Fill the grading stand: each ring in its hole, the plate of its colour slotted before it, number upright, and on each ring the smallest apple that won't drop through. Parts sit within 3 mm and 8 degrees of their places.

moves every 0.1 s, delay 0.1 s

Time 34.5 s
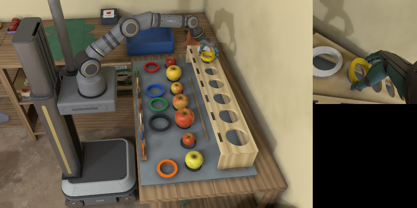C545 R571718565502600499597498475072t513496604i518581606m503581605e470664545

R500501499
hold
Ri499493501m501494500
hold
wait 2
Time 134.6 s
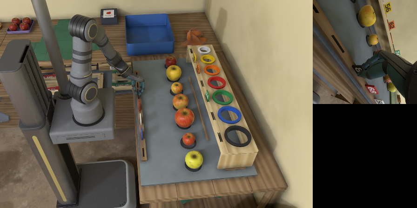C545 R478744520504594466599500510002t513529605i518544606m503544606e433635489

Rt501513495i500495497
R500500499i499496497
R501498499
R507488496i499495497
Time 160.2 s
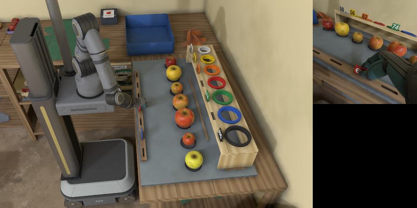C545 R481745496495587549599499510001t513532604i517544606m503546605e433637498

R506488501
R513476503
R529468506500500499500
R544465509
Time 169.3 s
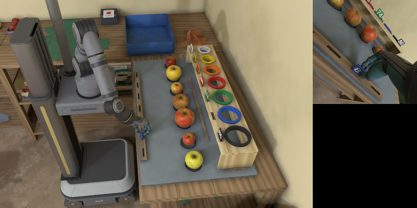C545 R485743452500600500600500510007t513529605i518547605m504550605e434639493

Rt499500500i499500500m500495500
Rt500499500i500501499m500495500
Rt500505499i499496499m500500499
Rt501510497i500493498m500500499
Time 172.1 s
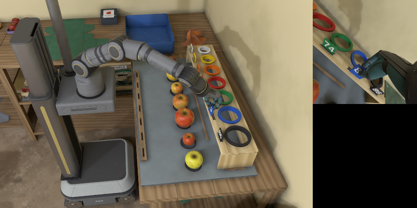C545 R561709459505600501599495510001t512532605i518544606m503546605e465659494

R508510501
hold
hold
R500501500
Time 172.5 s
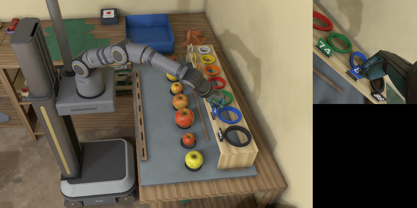C545 R564711459506600501599494510001t512532605i518544606m503546605e468663493

hold
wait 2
R499501500500502499500t502511497i499490496
R498503499502505497500
R498505499503506496500
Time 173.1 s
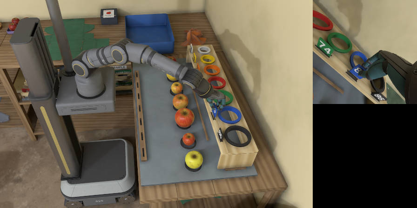C545 R564712459506600501599494509001t512531605i518544606m503546605e468663493

R498507499
R499508500
R499508500
R500508500
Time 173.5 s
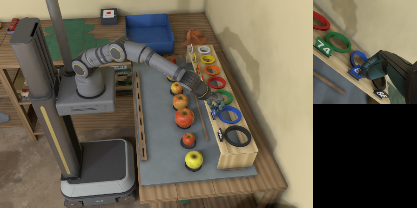C545 R563714459510599503599490504001t512531605i517544606m503546605e466661493

R500507500
R500508500
R500508500
R500507500
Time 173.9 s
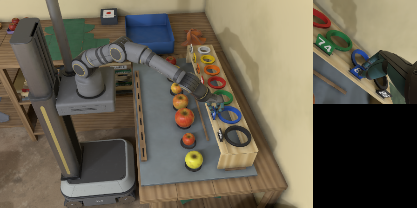C545 R563716459510599503599490504001t512531605i517544606m503546605e466661493

hold
hold
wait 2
R500500500t502506498i500495498m500499499
R500501500t500501500i500499500m500499500
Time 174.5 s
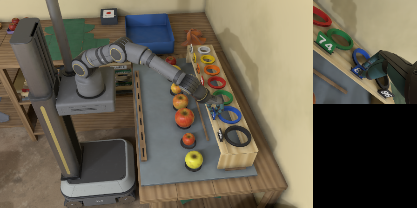C545 R563718459510599503599490504001t512531605i517544606m503546605e466661493

Rt500499500i500501500m500501500
Rt500498500i500501500m500502500
R500499500t500498500i500502500m500503500
R500497500t500498500i500505500m500503500
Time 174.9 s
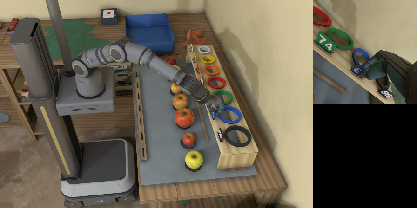C545 R563718459510599503599490504004t512529605i518544606m503547605e466661493

R500490500t500494499i500509498m500508500
R500483500t501489499i500520499m500510500
R497478500t500493499i500516499m500508500
R495478500i500509500
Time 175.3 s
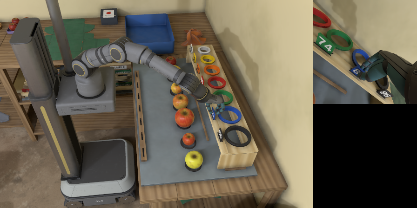C545 R563716459510599503599490504016t512524605i517550605m503554605e466661493

R495483500i501500500
Rt500501500i500498500
hold
R499499500
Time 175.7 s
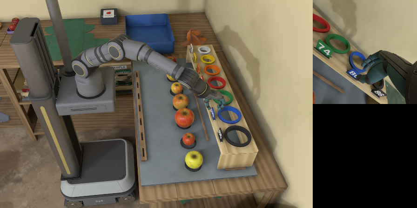C545 R562710459510599503599490504026t512520604i518559605m503558605e465659494

hold
hold
R486498492500500501500t500497500i500503500m500503500
R472497484499499502500t500491500i500508500m500509500
R455502474499498503500t500486500i500513500m500514500
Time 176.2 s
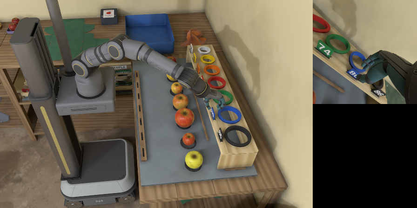C545 R561710459510599503599490504026t512520604i518559605m503558605e464658494

R446511470499498504500t500483500i500517500m500517500
R446529470499497505500t500483500i500517500m500517500
R453545474498497505500
R465558482498497505500
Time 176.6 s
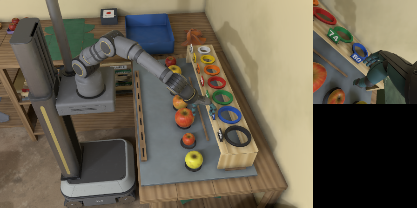C545 R547712450506600502600494506060t512503605i518577606m503576606e457652491

R477563488498497505500
R487557494499498504500
R494546497
R498529499
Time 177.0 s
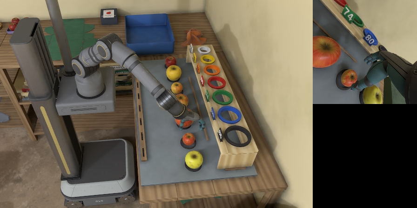C545 R538730445501600500600499509073t512497604i518582606m503582605e456654487

hold
hold
hold
R500500500
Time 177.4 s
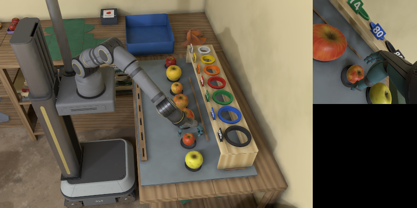C545 R537738445500600500600500510073t512497604i518582606m503582605e457657485

hold
R500501500t500503500i500498500m500498500
R500509500t500505500i500496500m500495500
R500518500500499501500i500496500
R500523500t500505500i500496500m500495500
R500522500t500505500i500496500m500495500
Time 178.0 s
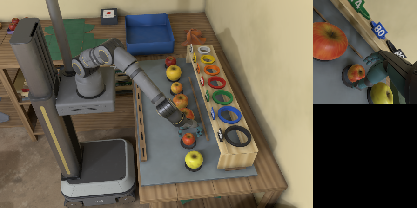C545 R537740445500600500600500510065t513501605i518579606m503579605e458658484

R500515500500500500500t500505500i500496500m500495500
R500508500t500505500i500496500m500495500
Rt500505500i500496500m500495500
Rt500504500i500496500m500495500
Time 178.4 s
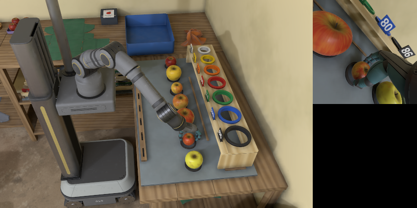C545 R537745445500600500599500510055t513506605i518574606m503573605e459660483

Rt500504500i500496500m500495500
Rt500499500i500496500m500500499
Rt500503500i500499500m500499500
Rt500509500i500497500m500498500
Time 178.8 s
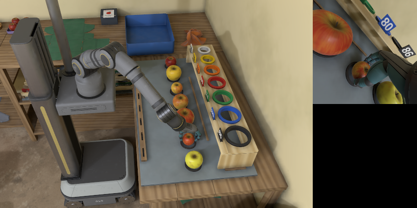C545 R537746445500600500599500510051t513507605i518570606m503570605e459660483

Rt501515499i500494500m500495500
Ri500493499m500495499
Rt501514498i500491499m500494498
Rm500493498
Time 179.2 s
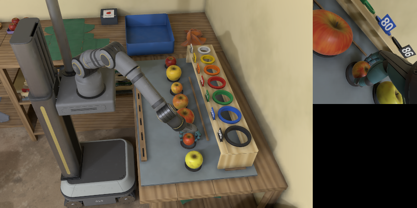C545 R537746445500600500599500510048t513510605i518570605m503570605e459660483

Rm501494499
hold
R500497501
R501484502
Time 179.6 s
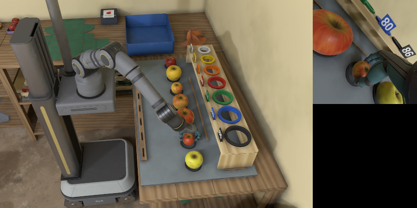C545 R537746445500600500599500510048t513509604i518570605m504570605e459660483

R501468506
R504452516500499500500
R506444528
R510443542500498500500
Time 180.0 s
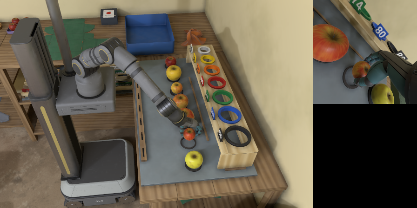C545 R538737447500600500599500511048t513509604i518570605m504570605e457657485

R512448552500498500500
R514454559500497500500
R514460564
R515465567500498500500
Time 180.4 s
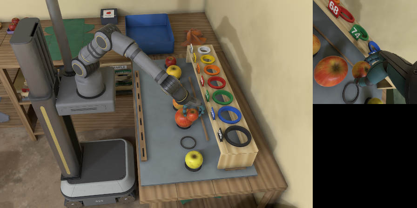C545 R541721463500600500599500513048t513509604i518570605m504570605e454648495

R515469569500498500500
R516473571500497500500
R516477572
R517480573501497500500
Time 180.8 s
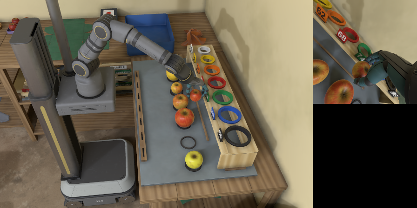C545 R546711484500600500599500515048t513509604i518570605m504570605e451643505

R517482573501497500500
R517484574501497500500
R517486574500497500500
R517488575500497500500
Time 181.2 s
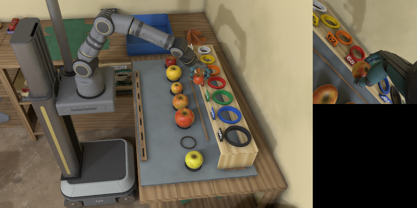C545 R551706506500600500598500518048t513509604i518570605m504570605e451641512

R517490575500497500500
R517492575500497500500
R517493575
R517496575500497500500
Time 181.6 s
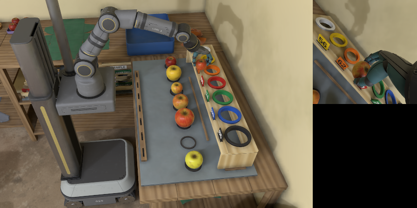C545 R556703529500600500598501521048t513509604i518570605m504570605e453642520

R517498575
R516501575501497499500
R516503575
R516507574501498499500
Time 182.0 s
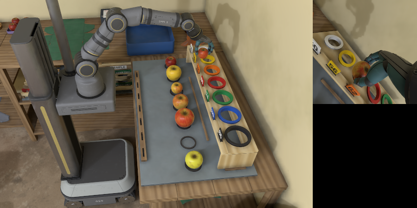C545 R561703552500600500597500524048t513509604i518570605m504570605e459647528

R516510573500498500500
R516515569500498500500
R514520562500498500500
R511526550
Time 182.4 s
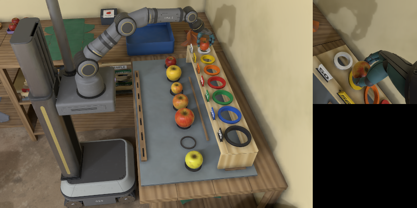C545 R566706574499600500597501525048t513509604i518570605m504570605e466657538

R508530537
R505530523501499499500
R503526512
R501518505
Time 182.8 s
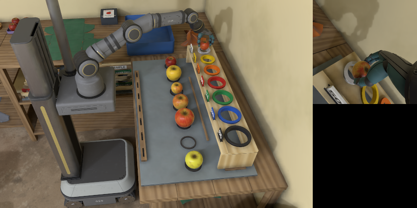C545 R568715586500600500596500526048t513509604i518570605m504570605e472670545

hold
hold
hold
hold
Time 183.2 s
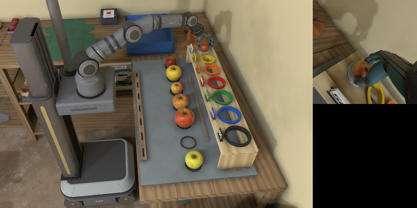C545 R568718587500600500596500527048t513509604i518570605m504570605e472671545

hold
hold
R500499498
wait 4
R500503498t501507500i500496500m500497500
R501506498t500499500i500499500m500499500
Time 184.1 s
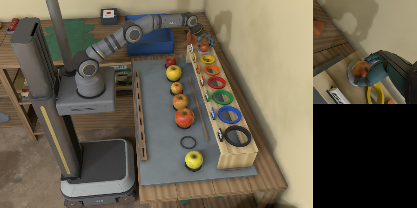C545 R569718587500600500596500527048t513509604i518570605m504570605e472671545

R501506498i500501500m500501500
R501504499t500499500i500502500m500502500
R500500499t500499500i500503500m500503500
R500496499t500498500i500503500m500503500
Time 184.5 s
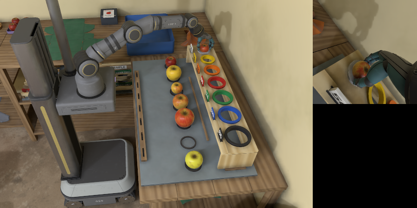C545 R569720586500600500596500527052t513507604i518572605m504571605e472671545

R499483498500499500500t500492500i500508500m500508500
R498469496500498500500t500487500i500512500m500513500
R492458488500496500500m500511500
R485453479500494500500
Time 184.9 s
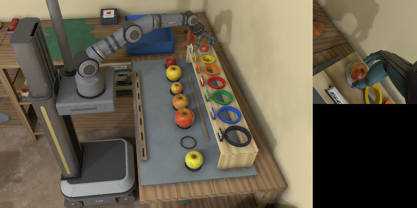C545 R569715586500600500596500528072t513497605i518582605m504581605e472671545

R479457470500492500500e476453482
R474463464500492500500e471450478
R470471459500491501500
R467477455500490500500
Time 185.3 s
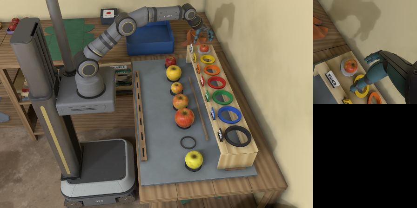C545 R564704579500600500594500534079t513493604i518585605m504585605e466658540

R465484451500489501500
R463491450500488500500
R463500450499488501500
R465508452499488501500
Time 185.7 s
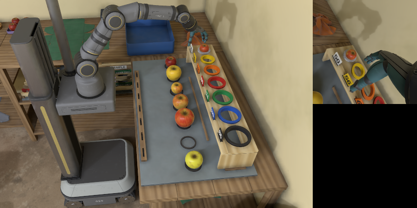C545 R552698563501600501589499546079t513493604i518585605m504585605e456645530

R468516456499489501500
R470523459500489501500
R472528462500490500500
R474532464500491500500
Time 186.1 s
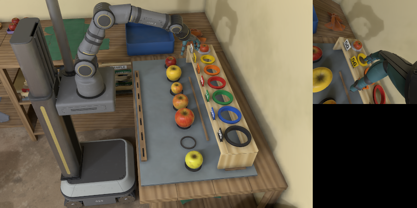C545 R542703550500600500583500556079t513493604i518585605m504585605e447639522

R476535466500491500500
R478538468500491500500
R479542470500492501500
R480545472500492501500
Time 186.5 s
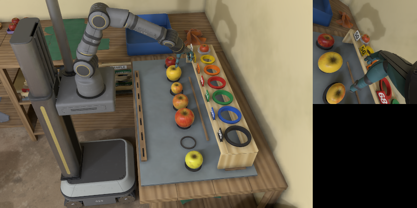C545 R535713539500600500577499564079t513493604i518585605m504585605e444637518

R482549475500493501500
R485550479500493500500
R489546485499494500500
R494538491
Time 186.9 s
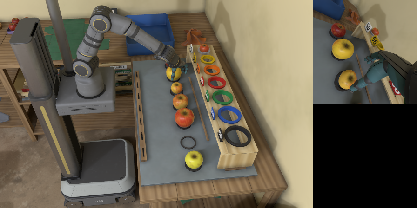C545 R529728532500600500572500569079t513493604i518585605m504585605e446639514

R497525496
R499513498500499500500
hold
hold
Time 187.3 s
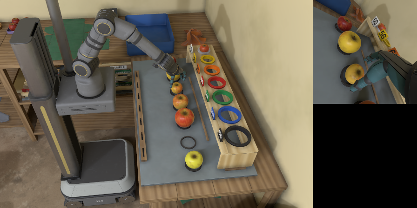C545 R528736530500600500570500571079t513493604i518585605m504585605e450641511

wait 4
R501500500
R501500501
hold
hold
hold
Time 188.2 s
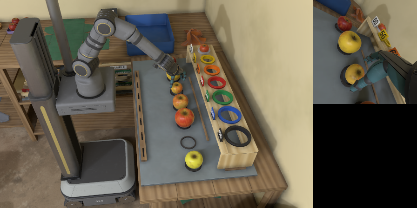C545 R528736531500600500570500572079t513493604i518585605m504585605e451641511

hold
R500510499t500505500i499494500m500495500
R500520500
R500526500m500495500
R500525500t500504500i500496500m500495500
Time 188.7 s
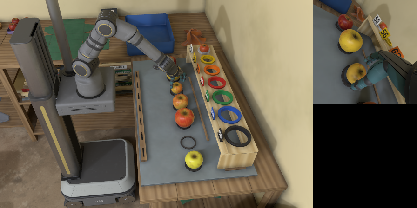C545 R528739531500600500570500572070t513498605i517579605m504581605e452642511

R500517499t500504500i500495500m500495500
Rt500505500i500495500m500495500
Rt500504500i500495500m500495500
Rt500504500i500495500m500495500
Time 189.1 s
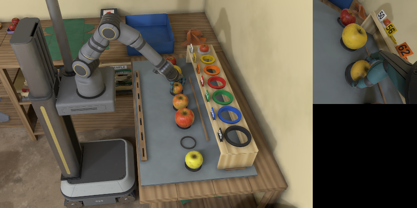C545 R528745531500600500570500572060t513502605i517575605m504576605e455644509

Rt500504500i500495500m500495500
R500500500t500499500i500501500m500495500
Rt500503500i500498500m500499500
Rt500509500i500495500m500499500
Rt500516500i500491500m500498500
Rm500496500
Rt500515499i500490499m500494499
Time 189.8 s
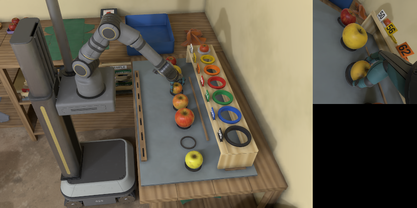C545 R528745531500600500570500572055t513505605i518572605m504572605e455644509

hold
hold
Rt501514499
R500497500
R501484500500501500500
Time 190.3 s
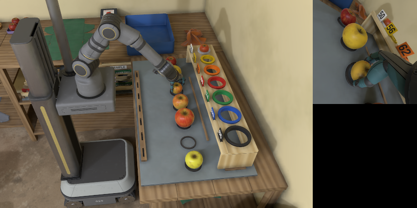C545 R528745531500600500570500572054t513505604i518571605m504571605e455644509

R502468501499502501500
R504454502498502502500
R506445504497501503500
R510441508496499504500
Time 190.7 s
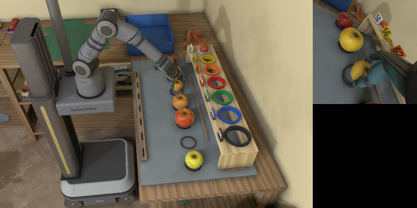C545 R529738531499600499571501571054t513505604i518571605m504571605e452642511

R515439512495498505500
R523440518495499506500
R530443523495501505500
R539451529496506504500
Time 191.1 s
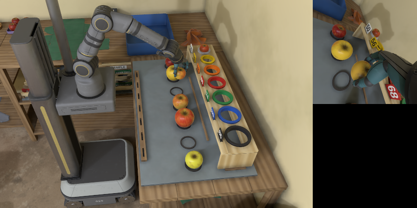C545 R532720534495600495570507571054t513505604i518571605m504571605e447639516

R545460534498511502500
R548472537500516500500
R550483538502520497500
R549493538504523495500
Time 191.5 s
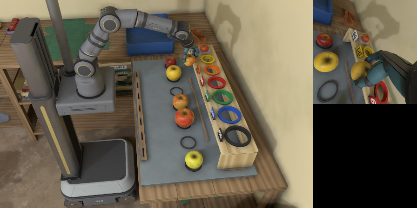C545 R545707543490599492575513565053t513505604i518571605m504571605e455643521

R548502538504524493500
R547510537504524492500
R545518536503523492500
R539525530503519494500
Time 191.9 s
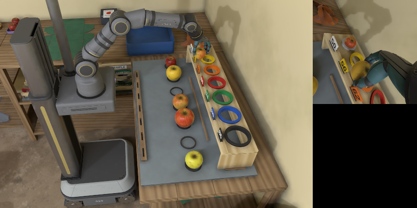C545 R559706555494600497589507545053t513505604i518571605m504571605e463651528

R531530524502515495500
R520529515
R511526508501505498500
R505517503
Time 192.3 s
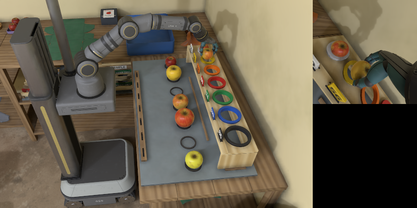C545 R570714564499600500596501529053t513505604i518571605m504571605e470661536

hold
R500503500
Rt502514499i499491499
hold
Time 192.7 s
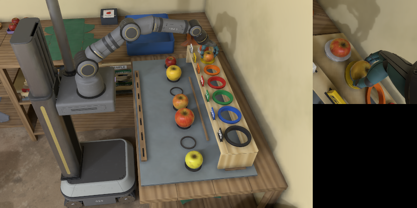C545 R571718565500600500596500527053t513505604i518571605m504571605e471663537

hold
hold
hold
R500499498
hold
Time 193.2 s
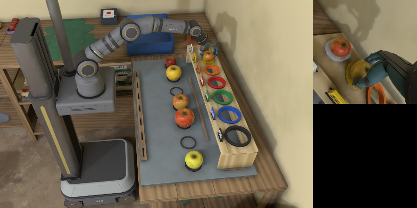C545 R571718565500600500596500527053t514505604i518571605m503571605e471663537

hold
R499499499
Rt499514500i499491500
hold
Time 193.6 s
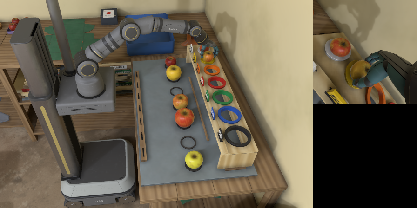C545 R571718565500600500596500527053t514505604i518571605m503571605e471663536

hold
hold
R500503499t500507500i500495500m500498500
R500506499t501500500i501500500m500499500
